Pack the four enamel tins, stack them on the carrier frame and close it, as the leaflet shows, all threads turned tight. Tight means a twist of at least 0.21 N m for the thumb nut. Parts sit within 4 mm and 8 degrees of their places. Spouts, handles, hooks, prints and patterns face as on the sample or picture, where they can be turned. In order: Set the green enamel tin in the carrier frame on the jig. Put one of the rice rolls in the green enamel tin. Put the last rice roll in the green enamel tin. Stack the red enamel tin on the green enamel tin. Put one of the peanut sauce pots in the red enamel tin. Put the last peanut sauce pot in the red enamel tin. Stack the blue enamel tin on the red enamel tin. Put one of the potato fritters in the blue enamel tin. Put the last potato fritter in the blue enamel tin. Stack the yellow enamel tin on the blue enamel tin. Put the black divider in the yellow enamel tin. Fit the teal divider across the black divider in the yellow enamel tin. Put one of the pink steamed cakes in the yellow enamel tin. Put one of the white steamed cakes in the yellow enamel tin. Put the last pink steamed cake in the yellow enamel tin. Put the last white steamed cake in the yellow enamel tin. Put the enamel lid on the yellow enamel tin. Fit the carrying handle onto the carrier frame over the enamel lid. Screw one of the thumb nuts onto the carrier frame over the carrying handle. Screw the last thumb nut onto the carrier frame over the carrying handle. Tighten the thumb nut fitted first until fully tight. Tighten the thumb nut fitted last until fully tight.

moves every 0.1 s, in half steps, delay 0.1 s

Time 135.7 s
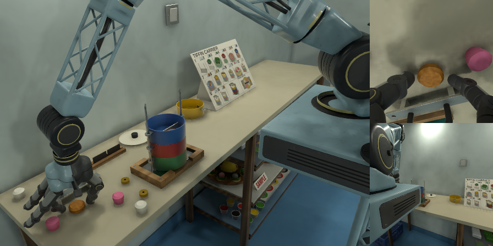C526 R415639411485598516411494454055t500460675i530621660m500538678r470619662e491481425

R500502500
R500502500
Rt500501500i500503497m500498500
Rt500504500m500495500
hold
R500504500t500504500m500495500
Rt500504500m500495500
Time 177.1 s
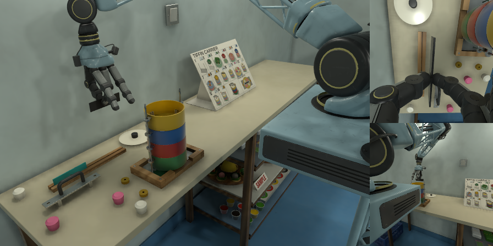C526 R429582473504600497578495437000t500487675i530609669m500510678r470606671e535483504

R595440479
R597444478
R600450479499498498500e590446494
R600458479e588452495
R594466481e586458492
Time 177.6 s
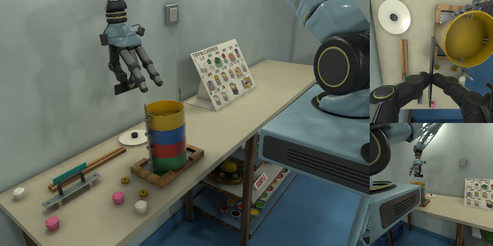C526 R454568468503600497578495437000t500487675i530609669m500510678r470606671e558466503

R585476481e575464489
R574490483e565474491
R560504487e549482496
R546520491e532494502
R525540494e506506510
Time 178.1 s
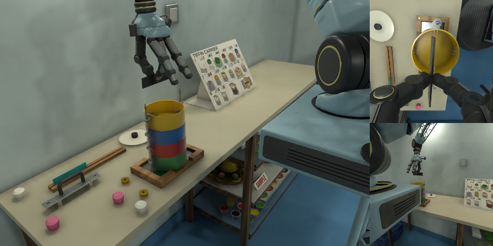C526 R475563464504600497578495438000t500487675i530609669m500510678r470606671e576457500

R509558499
R500564500
R500558500
R501546497
R500534500
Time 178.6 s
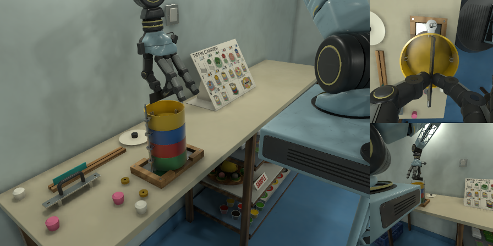C526 R478575463504600496578494438000t500487675i530609669m500510678r470606671e574461503

R500518500
hold
hold
hold
R496510498502498492500t500505499m500492497
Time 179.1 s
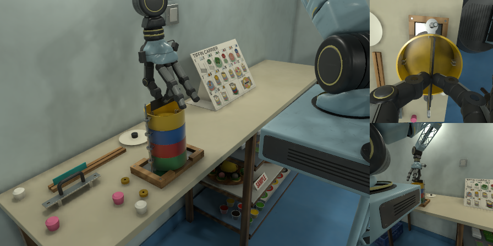C526 R478581463504600496578494438000t500487675i530609669m500510678r470606671e572462504

R493522497504496484500t500508497i500504497m500486494r500499501
R491530496t500511496i500502498m500482492r500495503
R496530498501500495500i500501499m500482491r500493504
R504524500t500511495i500501500r500493504
R502518499i500502499r500494503
